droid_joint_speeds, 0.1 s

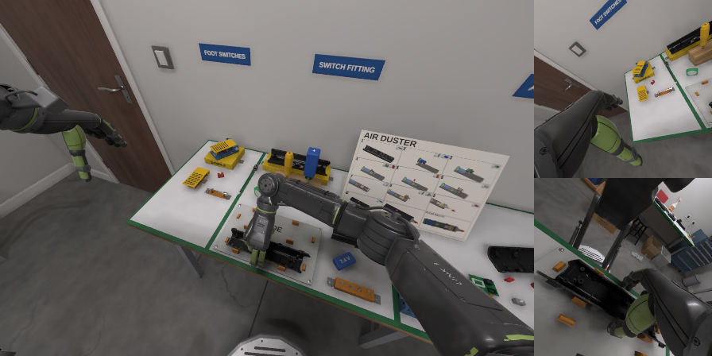R joints 61 3 -79 63 94 -93 -107, 391 40 30, 3 1 -100, -96 28 -3, 73, tips 15 3 124, 24 91 125, 6 91 125, -10 41 65, -22 40 59. L joints 2 100 17 116 90 -70 31, 422 394 355, 0 0 -100, -100 0 0, 96, tips 15 12 123, 21 -106 124, 4 -106 125, -13 -107 122, -28 -104 102. Torso joints 464. Base. Camera 104 9 636, 71 5 -70, 7 -100 0

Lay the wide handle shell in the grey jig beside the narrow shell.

[0.02, 0.02, 0.02, 0.05, 0.02, -0.03, 0.04, 0.17, 0.000, -0.054, 0.000, 0.000, 0.043, 0.001, 0.001, 0.046, 0.000, 0.000, 0.000, 0.000, 0.000, 0.000, 0.000, 0.00, 0.00, 0.00, 0.00, 0.00, 0.00, 0.00, 0.00, 0.000, 0.000, 0.000, 0.000, 0.000, 0.000, 0.000, 0.000, 0.000, 0.000, 0.000, 0.000, 0.000, 0.000, 0.000, 0.000, 0.000, 0.000, 0.00]
